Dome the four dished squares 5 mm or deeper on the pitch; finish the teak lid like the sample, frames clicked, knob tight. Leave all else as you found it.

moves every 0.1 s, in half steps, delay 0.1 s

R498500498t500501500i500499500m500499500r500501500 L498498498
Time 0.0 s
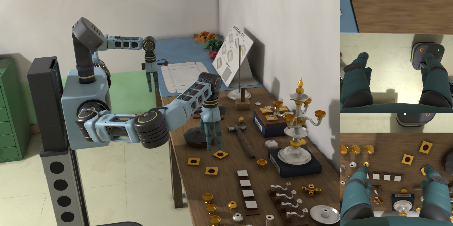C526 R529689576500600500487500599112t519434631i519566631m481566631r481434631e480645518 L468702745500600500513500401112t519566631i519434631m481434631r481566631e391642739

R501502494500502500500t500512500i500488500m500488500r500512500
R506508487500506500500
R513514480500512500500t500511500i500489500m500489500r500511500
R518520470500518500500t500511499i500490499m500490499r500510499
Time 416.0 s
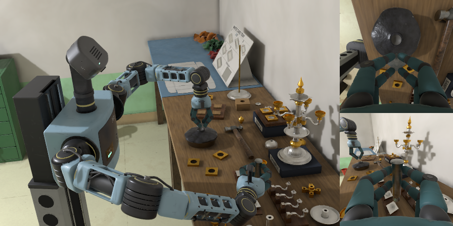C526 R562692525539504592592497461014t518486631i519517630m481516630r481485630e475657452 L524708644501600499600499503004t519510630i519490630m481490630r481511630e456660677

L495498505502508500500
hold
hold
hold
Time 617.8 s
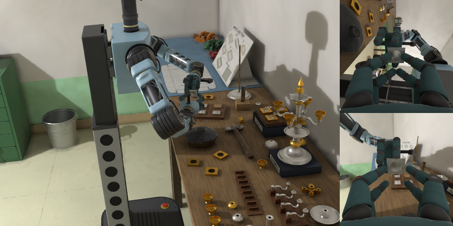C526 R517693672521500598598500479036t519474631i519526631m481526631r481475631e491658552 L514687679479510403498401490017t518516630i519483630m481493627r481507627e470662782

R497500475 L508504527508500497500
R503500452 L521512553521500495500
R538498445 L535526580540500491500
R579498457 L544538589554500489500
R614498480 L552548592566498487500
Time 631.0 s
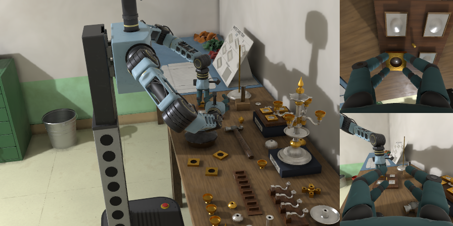C526 R544692665521500598598500479036t519474631i519526631m481526631r481475631e501653554 L533727737500600500481500402029t518522630i519477630m481477631r481522630e479647785

L498512500
L498514500
L498514500
L498516500
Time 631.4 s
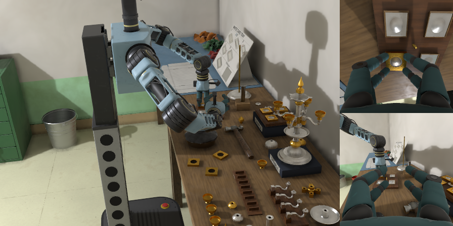C526 R544692665521500598598500479036t519474631i519526631m481526631r481475631e501653554 L533729737500600500481500402029t518522630i519477630m481477631r481522630e479648785

L498522500
L498526502
L500500502
hold
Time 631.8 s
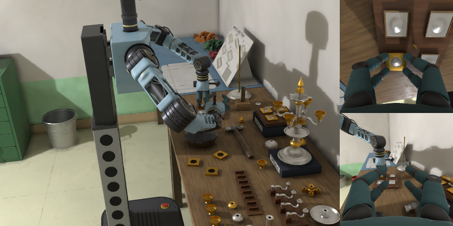C526 R544692665521500598598500479036t519474631i519526631m481526631r481475631e501653555 L533729737500600501481501402029t518522630i519477630m481477630r481522630e480648785

hold
hold
hold
hold
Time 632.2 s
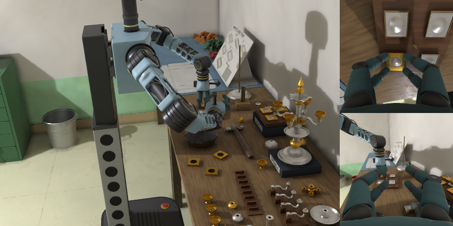C526 R545692665521500598598500479036t519474631i519526631m481526631r481475631e501653554 L533729737500600501481501402029t518522630i519477630m481477631r481522630e479649785

L496500499t500473487i500541476m500541475r500460476
Lt500483493i500529487m500530486r500471487
Lt500501500i500505498m500505498r500496498
Lt500513501i500489501m500488501r500513501
Lt500516501i500486501m500485501r500515501
Lt501516501i500483501m500483501r500516501
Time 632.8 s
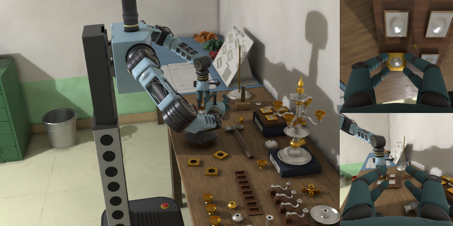C526 R544692665521500598598500479036t519474631i519526631m481526631r481475631e501653554 L533729737500600500481500402037t518528631i519475630m481474631r481526630e479648785

L498500500t500506500i500489500m500490500r500508500
Lt500501500i500497500m500498500r500502500
Lt500498500i500501500
L498498500m500502500
hold
Li500501500
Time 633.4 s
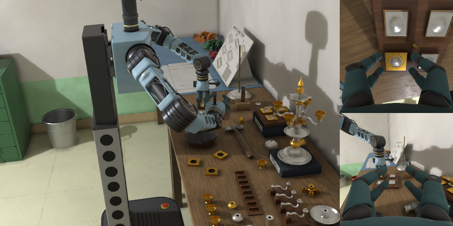C526 R544692665521500598598500479036t519474631i519526631m481526631r481475631e501653554 L533729737500600500481500402057t519536631i519463631m481463631r481536631e479648785

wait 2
R472496496500498500500 L501474496
R445492492500496500500 L502450488
R413488488500494500500 L512430459
R395484485500492500500 L521428426500504500500
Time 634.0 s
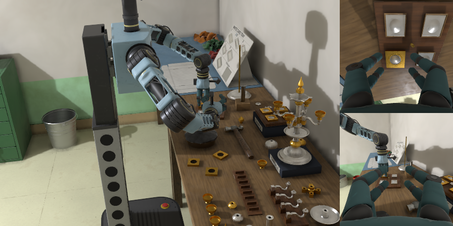C526 R539692665520500598598500480036t519474631i519526631m481526631r481475631e499652553 L533724736500600500481500402057t519536631i519463631m481464631r481536631e479647785

R399484486500490500500 L531444395500506500500
R419488488 L538462376500506500500e590518434
R450492493 L541476366500506500500e594520420
L544480363500506500500e594518408
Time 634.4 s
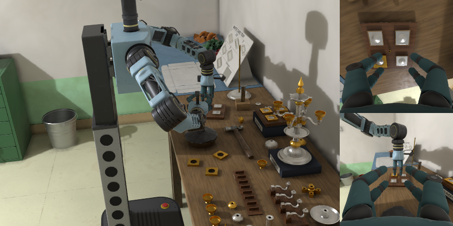C526 R524690662516501599599500484036t519474631i519526631m481526631r481475631e493648548 L539716719500600500478500402057t519536631i519463631m481464631r481536631e489649779

L542480363498506498500e585516401
L541480364498506498500e578512394
L539480368498506498500e568506390
L538482376498506498500e558502391
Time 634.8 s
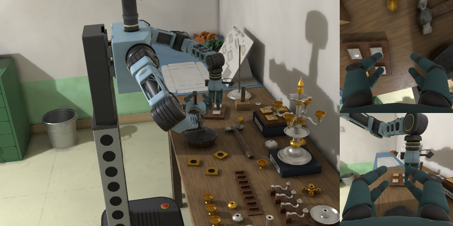C526 R522689662516500599599500484036t519474631i519526631m481526631r481475631e492647548 L546712696499600500475500403057t519536631i519463631m481464631r481536631e504652763

L531484397498506498500e543498407
L523488422
L512492455
hold
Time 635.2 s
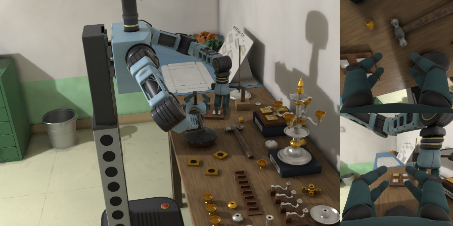C526 R522689662515500599599500485036t519474631i519526631m481526631r481475631e492647548 L551710678500600500472500404057t519536631i519463631m481464631r481536631e513651746

hold
hold
hold
R498500502
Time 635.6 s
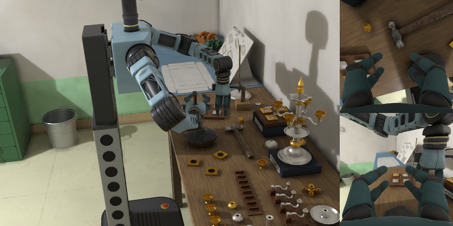C526 R522689662515500599599500485036t519474631i519526631m481526631r481475631e492647548 L552710677500600500472500404057t519536631i519463631m481464631r481536631e514651744

hold
hold
R497500504 L497500504
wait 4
B500500493
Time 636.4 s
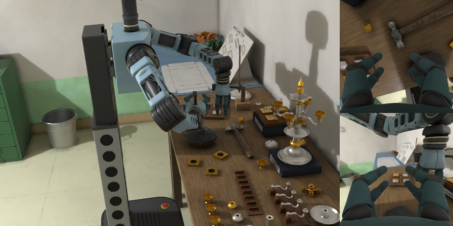C526 R522689662515500599599500485036t519474631i519526631m481526631r481475631e492648548 L552710677500600500472500404057t519536631i519463631m481464631r481536631e514652744

B500500480
B500500465
L498498500 B499501452
B499501441
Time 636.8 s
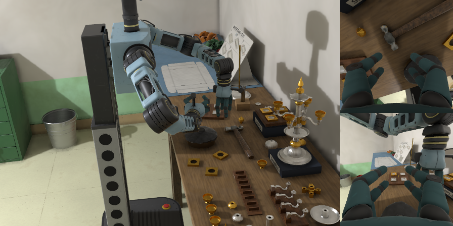C526 R522689657522500597597500478036t519474631i519526631m481526631r481475631e485648545 L553710670500600499465500406057t519536631i519463631m481464631r481536631e518652740

B499501432
B500500427
B500500424
B500501425
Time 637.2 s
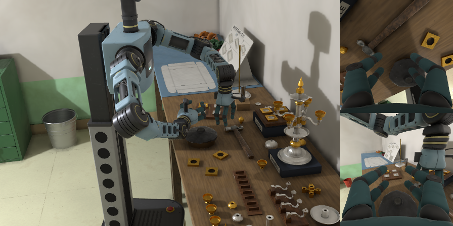C526 R518689642541500591591500459036t519474631i519526631m481526631r481475631e462648540 L551710648500600499447500415057t519536631i519463631m481464631r481536631e530652725

B499501428
B499500435
B499500444
B500501456
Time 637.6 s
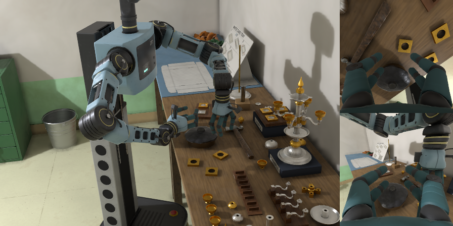C526 R512689627559500581581500441036t519474631i519526631m481526631r481475631e435648539 L545710627500600500431500428057t519536631i519463631m481464631r481536631e541651705

B500501469
B500500484
hold
hold
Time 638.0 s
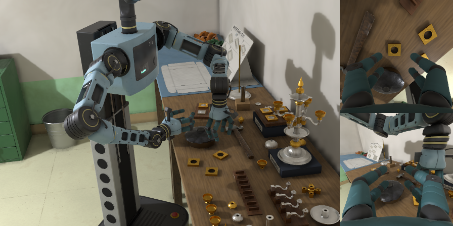C526 R509689622565500576576500435036t519474631i519526631m481526631r481475631e422648541 L542710619500600500426500433057t519536631i519463631m481464631r481536631e544651696

L499504504t500501500i500499500m500499500r500501500 B500500500
L501526506t500502500m500498500r500502500
L503552510500498500500
L504566513i500499500m500499500
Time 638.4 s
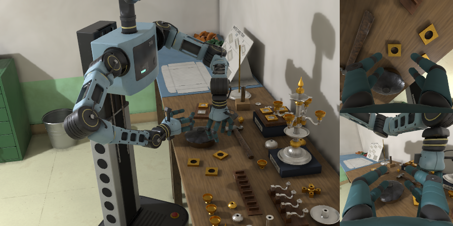C526 R508689622565500576576500435036t519474631i519526631m481526631r481475631e422648541 L542712619500600500426500433058t519537631i519463631m481463631r481537631e544652696

L504566513
L503546508500498500500
hold
hold
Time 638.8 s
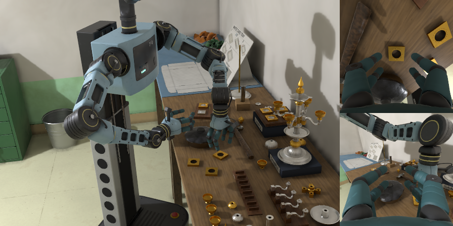C526 R509689622565500576576500435036t519474631i519526631m481526631r481475631e422648541 L543722621500600500427500432059t519538631i519463631m481462631r481538631e542656697

hold
hold
L499514504
L500528502500502498500
L500544502
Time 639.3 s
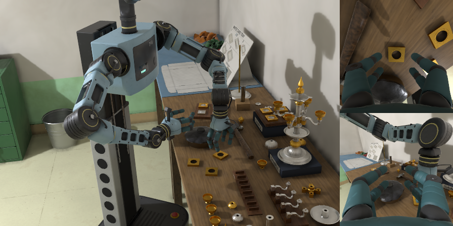C526 R509689622565500576576500435036t519474631i519526631m481526631r481475631e422648541 L543724621500600500427500432059t519538631i519462631m481462631r481538631e542657697

L498550502
L500546502
L498536502
L498522502
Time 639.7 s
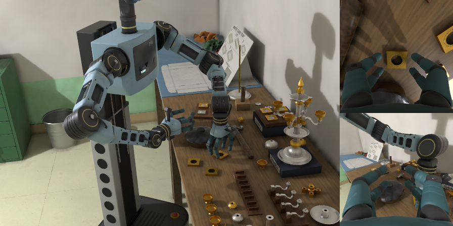C526 R509689622565500576576500435036t519474631i519526631m481526631r481475631e422648541 L543732621500600500426501433059t519538631i519462631m481462631r481538631e540660695

hold
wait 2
Lt500495500i500505500m500505500r500495500
hold
Lt500495500i500505500m500505500r500495500
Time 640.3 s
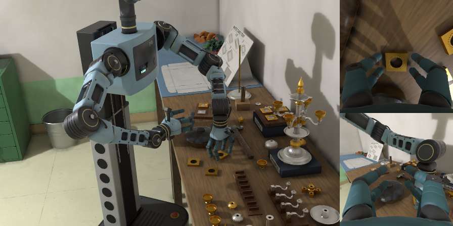C526 R509689622565500576576500435036t519474631i519526631m481526631r481475631e422648541 L543734621500600500426501433058t519537631i519463631m481463631r481537631e539661695

Lt500495500i500505500m500505500r500495500
Lt500495500i500505500m500505500r500495500
L499500504t500495500i500505500m500505500r500495500
Lt500495500i500505500m500505500r500495500
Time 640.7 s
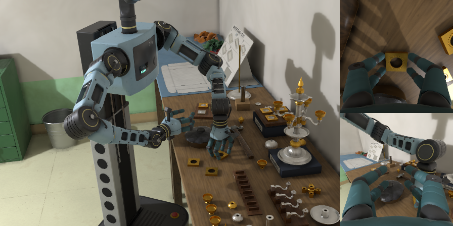C526 R509689622565500576576500435036t519474631i519526631m481526631r481475631e422648541 L543734621500600500426501433045t519531631i519469631m481469631r481531631e539661695

Lt500501500i500501500m500502500r500498500
L500500502t500495499i500510498m500509498r500491498
hold
Lt500493499m500509498r500491498
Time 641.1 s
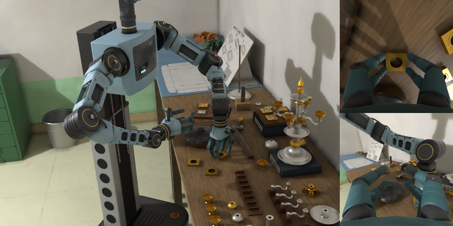C526 R508689622565500576576500435036t519474631i519526631m481526631r481475631e422648541 L543734621501600500426501433042t519529631i519471631m481471631r481529631e539661695

hold
Lt500494499i500508499m500509499r500492499
Lt500494499i500508499m500509499r500492499
Lt500494499i500510498m500510498r500491498
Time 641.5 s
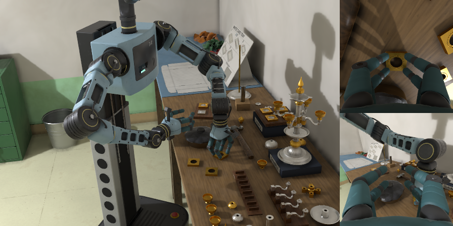C526 R508689622565500576576500435036t519474631i519526631m481526631r481475631e422648541 L543733621501600500426501433030t519524630i519477630m481477630r481523630e539661695

R502504498497504506500t500488500i500512500m500512500r500487500 L499490504t500494498i500511497m500511497r500489497e506490501
R509510491494510517500 L499462506t500493498i500512496m500512496r500488496e515480508
R517520480487516533500 L501428520497504504500t500492498i500513496m500513496r500487496e526470530
R522530471481524548500r500495500 L501400547495510507500t500491497i500515495m500515495r500485495e534462561
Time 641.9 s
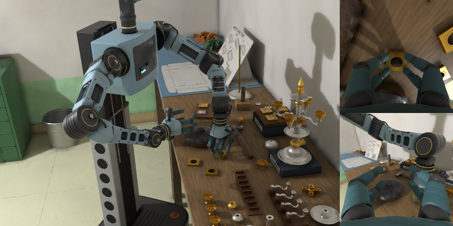C526 R510691621567505574574503432055t519464631i519535631m481535631r481465631e422647541 L543730621501600500426500433029t519523630i519478630m481478630r481523630e540660696

R525538465478528555500 L505394577494516511500t500490497i500516495m500516495r500484495
R525540467477530559500 L509402604492522513500t500489497i500517494m500517494r500483494
R525540465477530561500 L509420622492524513500t500488496i500518493m500519493r500481493
R528542462475532563500 L511440637490526513500i500520493m500520493r500480493
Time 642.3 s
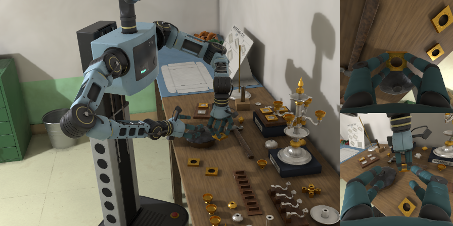C526 R514698615571536560559515421059t519462631i519538631m481537631r481462631e419646541 L544714634495600496420493440029t519523630i519478630m481478630r481523630e545653709

R531542454473534565500e526556518 L511458647490528511500t500487496i500521492m500521492r500479493
R535544452473536565500 L512476655491530507500t500486495i500522491m500522491r500478491
R537544455473536565500 L510490657492530503500t500485495i500523491m500524491r500476491
R538544457473534565500 L510498659494530501500t500484495i500525490m500525490r500475490
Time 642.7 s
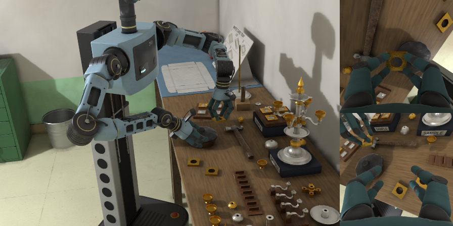C526 R519706607561568540536521409060t519462631i519538631m481538631r481462631e421655544 L546707658489599491412486454029t519523630i519478630m481478630r481523630e544648735

R536544459473534565500 L510500659494530497500t500483494i500526489m500526489r500474489
R536544459473534565500 L510500659497532495500i500527488m500527488r500473488
R536544459473534565500 L508500659499534492500t500482493i500528487m500528487r500472488
R538544459473532563500 L508500657501536490500t500481493i500529487m500529487r500471487
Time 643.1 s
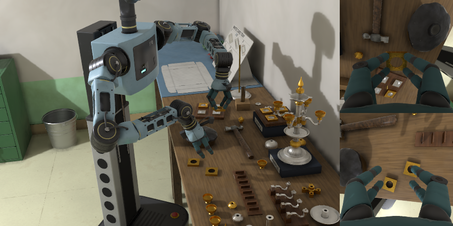C526 R525715599536591519511516402060t519462631i519538631m481538631r481462631e437666549 L548707684489599489405487471029t519523630i519478630m481478631r481523630e531640759

R536540463475530559500e626506540 L510504657504538488500t500480492i500530486m500530486r500470486
R529532470479524548500 L508516655506540489500t500479492i500531485m500532485r500468485
R519522477483518534500 L509528651508540489500t500479491i500533484m500533484r500467484
R510510485489510519500 L506544642510542489500t500478491i500534483m500534483
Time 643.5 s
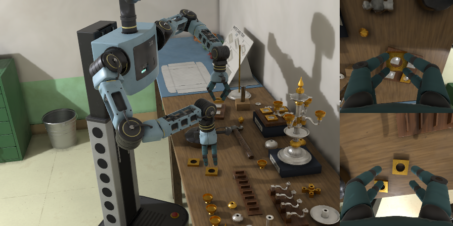C526 R530722593506600503491504400060t519462631i519538631m481538631r481462631e457669556 L550709710494599492400493493029t519523630i519478630m481478631r481523630e515627773

L506550626510540489500t500477490i500535482m500535482r500465482
L504546602510534489500e468484512
L502532573509526491500t500476489i500537480m500537480r500463480
L500516540
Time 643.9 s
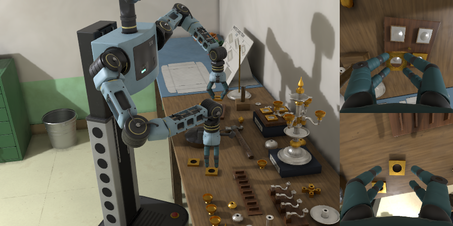C526 R531722592500600500488500401060t519462631i519538631m481538631r481462631e462668558 L551717731499600498401499514029t519523630i519478630m481478631r481523630e506621777

Lt500474488i500539478m500539478r500462479
Lt500473488i500539477m500540477r500461478
R498500500 Lt500473487i500540476m500540476r500460477
Lt500472487i500541475m500541475r500459476
hold
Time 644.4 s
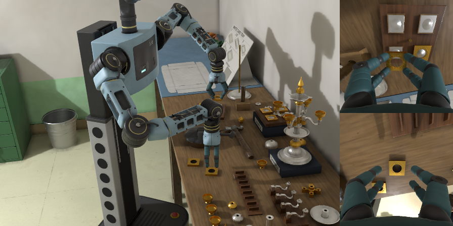C526 R531723592500600500488500401060t519462631i519538631m481538631r481462631e462668558 L551718735500600500402500519029t519523630i519478630m481478631r481522630e504620777

hold
L496498497
R497498495 L497498495
L497498495
L497498495
hold
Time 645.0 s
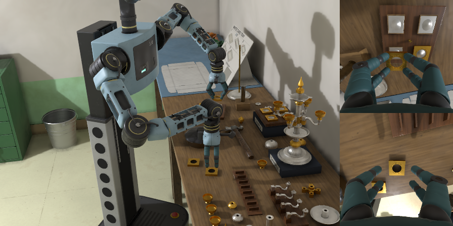C526 R531722591500600500488500401060t519462631i519538631m481538631r481462631e462668558 L551718734500600500402500519029t519523630i519478630m481478631r481522630e504620777

hold
L498502498
L499518496
L499536496
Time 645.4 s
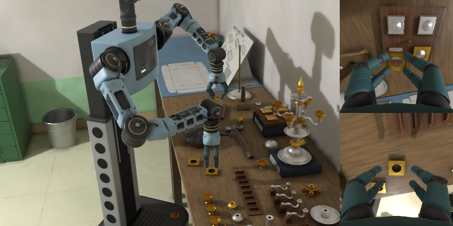C526 R531722591500600500488500401060t519462631i519538631m481538631r481462631e462668558 L551719734500600500402500519029t519523630i519478630m481478631r481522630e505620777

L499544496500498500500
L498542498
L498528498
hold
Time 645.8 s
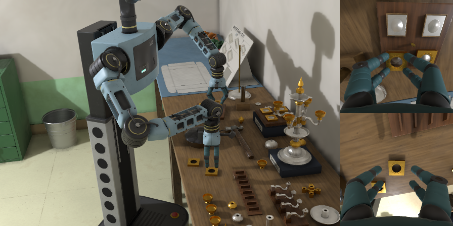C526 R531722591500600500488500401060t519462631i519538631m481538631r481462631e462668558 L551726733500600500402500518029t519523630i519478630m481478631r481522630e508623776

hold
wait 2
L498496502
hold
hold
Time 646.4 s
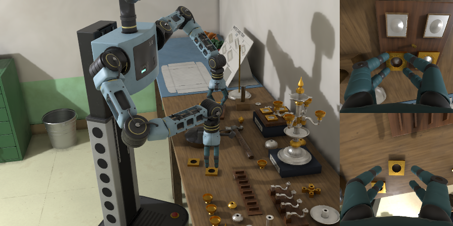C526 R531722591500600500488500401060t519462631i519538631m481538631r481462631e462668558 L551727733500600500402500518029t519523630i519478630m481478631r481522630e509624776

hold
hold
L498504500
L498508500
L498512500
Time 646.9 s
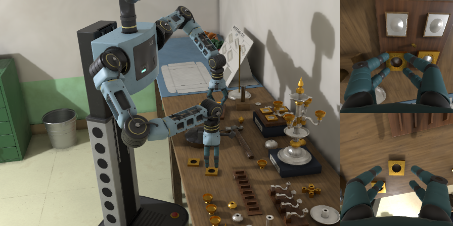C526 R531722591500600500488500401060t519462631i519538631m481538631r481462631e462668558 L551727734500600500402500518029t519523630i519478630m481478631r481522630e509624776

L498512498
L498514498
L498512500
L498516500
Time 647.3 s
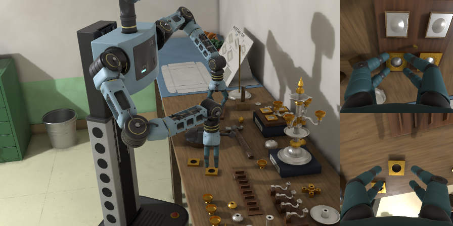C526 R531722591500600500488500401060t519462631i519538631m481538631r481462631e462668558 L551729734500600500402500518029t519523630i519478630m481478630r481523630e510625776

L498520500
L498524500
L500500500
hold
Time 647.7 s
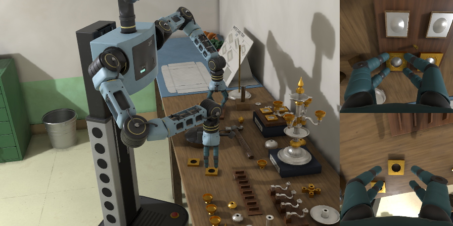C526 R530722591500600500488500401060t519462631i519538631m481538631r481462631e462668558 L551729734501600500402501518029t519523630i519478630m481478630r481522630e510625775

hold
hold
hold
hold
